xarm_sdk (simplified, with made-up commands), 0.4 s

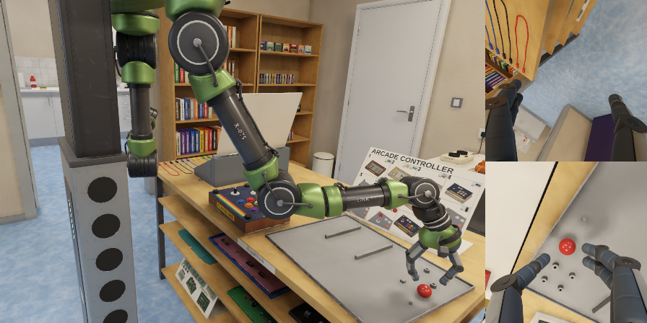R 562 -568 869, 0 0 -100, -57 82 0, 48, tips 0 -33 146, 12 32 147, -12 32 147. L 166 594 941, 16 53 -83, -85 -35 -39, 126, tips 0 75 145, 12 -74 147, -12 -74 147. Base. Camera -236 -837 1366, 55 78 -29, 82 -57 4
right.set_servo_cartesian([562.4, -567.7, 868.8, 179.8, -0.1, -145.1])
right.set_gripper_position(322)
right.move_thumb(0.0, -32.9, 145.5)
right.move_index(11.5, 31.7, 146.7)
right.move_middle(-11.5, 32.1, 146.8)
left.set_servo_cartesian([165.6, 594.1, 941.5, -155.0, 23.1, -57.0])
left.set_gripper_position(850)
left.move_thumb(0.0, 75.2, 145.4)
left.move_index(11.5, -74.1, 146.5)
left.move_middle(-11.5, -74.1, 146.5)
base.move(0.0, 0.0, 0.0)

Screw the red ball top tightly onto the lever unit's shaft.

right.set_servo_cartesian([561.9, -566.4, 850.4, 179.8, -0.1, -145.1])
right.set_gripper_position(323)
right.move_thumb(0.0, -32.7, 145.3)
right.move_index(11.5, 32.0, 146.8)
right.move_middle(-11.5, 32.4, 146.8)
left.set_servo_cartesian([165.5, 594.2, 941.4, -155.0, 23.1, -57.0])
base.move(0.1, 0.0, 0.0)
